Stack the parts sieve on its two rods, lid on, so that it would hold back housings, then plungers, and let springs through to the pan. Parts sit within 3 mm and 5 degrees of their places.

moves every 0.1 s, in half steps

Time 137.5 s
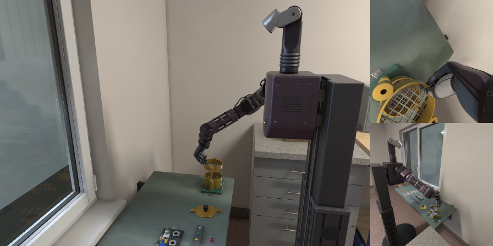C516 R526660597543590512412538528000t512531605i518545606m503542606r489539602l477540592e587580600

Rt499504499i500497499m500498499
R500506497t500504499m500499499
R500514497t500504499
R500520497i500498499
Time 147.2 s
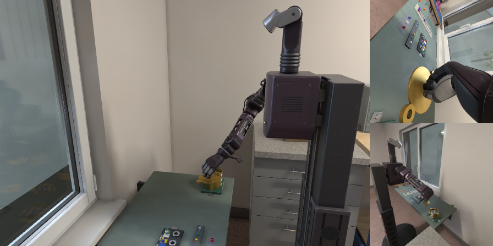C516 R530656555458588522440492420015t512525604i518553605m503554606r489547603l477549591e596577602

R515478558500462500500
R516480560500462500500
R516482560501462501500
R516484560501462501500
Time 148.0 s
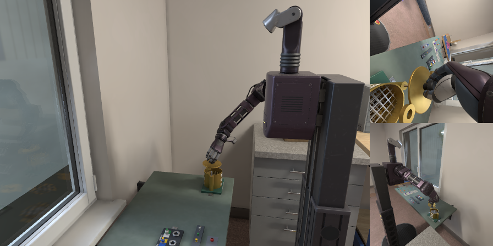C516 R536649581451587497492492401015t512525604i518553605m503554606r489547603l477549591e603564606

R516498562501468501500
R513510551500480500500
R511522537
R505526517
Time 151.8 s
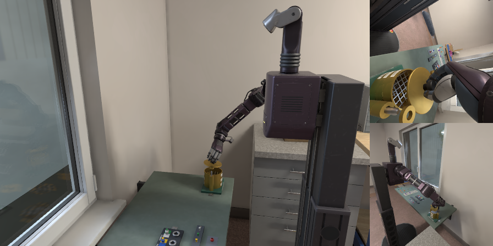C516 R538656593454588491503491400015t510525604i518553605m503553605r489547603l477549591e599571604

R499500499500504486500t502507498
R497502497500504483500
R499506499502504487500
R499506499
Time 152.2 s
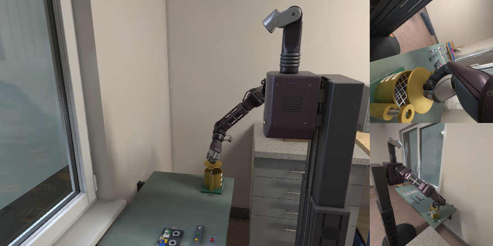C516 R538656593463593493499491400015t512525604i518553605m503553605r489547603l477549591e597571604

R500504497
hold
hold
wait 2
R499504499499496499500
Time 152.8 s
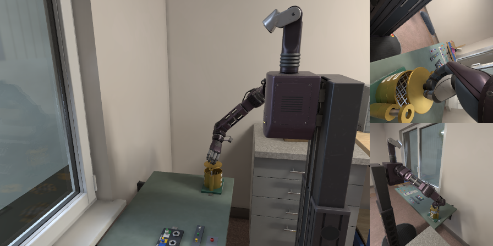C516 R538657593463593493498492400015t512525604i518553605m503553605r489547603l477549591e597572604

R499510499500494497500
R500514497
R500518497500498500500
R500518497
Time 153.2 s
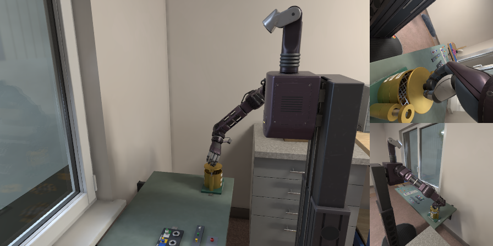C516 R538660593464593491501491400015t512525604i518553605m503553605r489547603l477549591e594574603

R500514497
hold
hold
R500498500
hold
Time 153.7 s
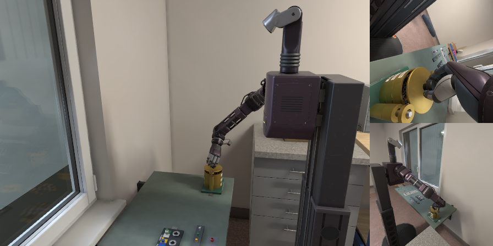C516 R538662593464593491501491400015t512525604i518553605m503553605r489547603l477549591e594576602

hold
R499508499501498501500
R499516499
R499518499501500501500
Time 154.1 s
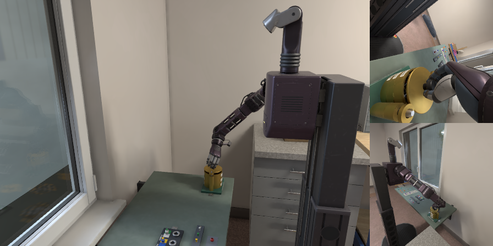C516 R538663593464593491502492400015t512526604i518553606m503553605r489547603l477549591e593577602

R499516499
hold
R500504497
hold
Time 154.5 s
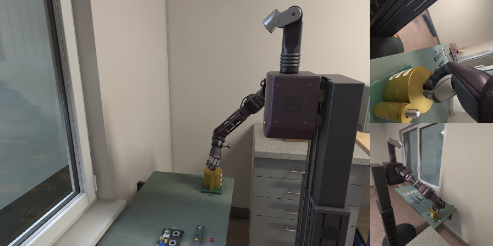C516 R538666593463593492502492400015t512526604i518553606m503553605r489547603l477549591e592579601

hold
Rt500505499
Rt500502500i500499500m500499500
Rt500499500i500501500m500501500r500501500l500501500
Rt500497500i500504500m500504500r500504500l500504500
Rt500495500i500506500m500506500r500506500l500506500
Rt501487500i500513500m500511500r500513500l499513501
Rt501486500
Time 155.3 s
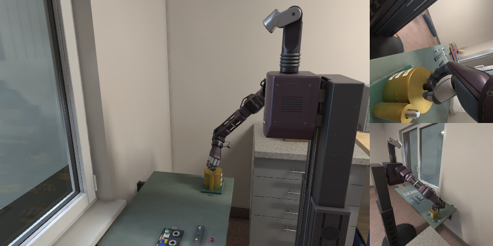C516 R538666593463593492502492400023t512523604i518558606m503558605r489552602l476554591e592579601

R500500500t502487500i500505500r500510500l500510500
Rt502490500r500506500l501506499
hold
hold
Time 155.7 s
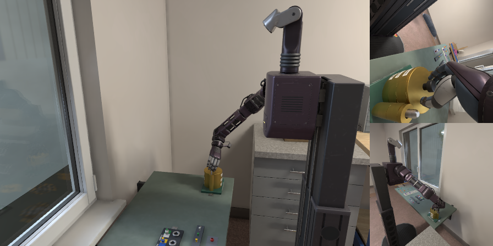C516 R538666593463593492502492400043t511510604i518565606m503565605r489565603l476567592e592579601

Rt503497500
Rt503499500
hold
Rt503501501
R501500499t503494501i500507500m501507500r500508500l500506500
R500490497t503489500i500510500m501510500r500511500l501508500
R501476499t503488500m500509500
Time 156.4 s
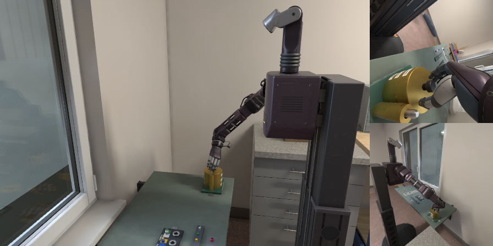C516 R538665593463593492502492400054t514504605i518571606m504571605r489572603l477573592e593578601

R499450499t500495500
R501428496t498502500l500501500
R510416487t498504500l499502500
R519412479
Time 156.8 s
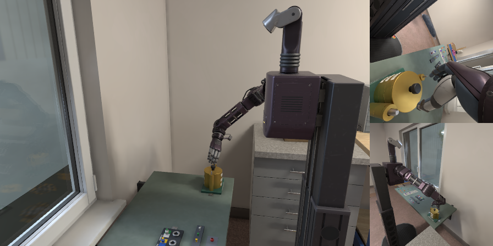C516 R539652592463593492502492400062t513501604i518575606m503576605r489576603l477577591e598568605

R532424464
R543442453t500501500
R543466453
R534484461
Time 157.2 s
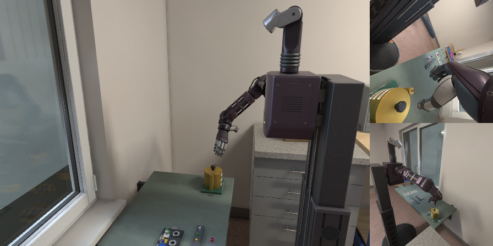C516 R547639584463593492502493400060t513502604i518575606m503576605r489576603l477576591e607554608

R524494473
R513498485
hold
hold
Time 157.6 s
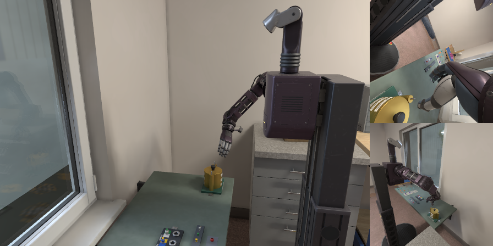C516 R550639580463593492502492400060t513503604i518575606m503576605r489576603l477576591e609552608

hold
hold
hold
hold
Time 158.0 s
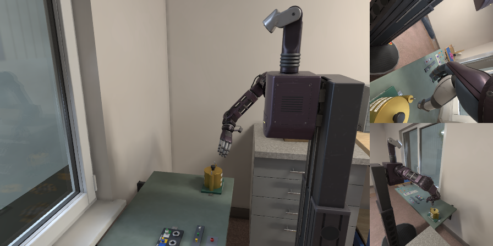C516 R550639580463593492502492400060t513503604i518575606m503576605r489576603l477576591e609552608

hold
hold
hold
hold
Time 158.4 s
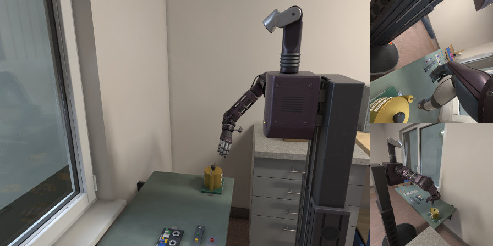C516 R550639580463593492502492400060t513503604i518575606m503576605r489576603l477576591e609552608

done
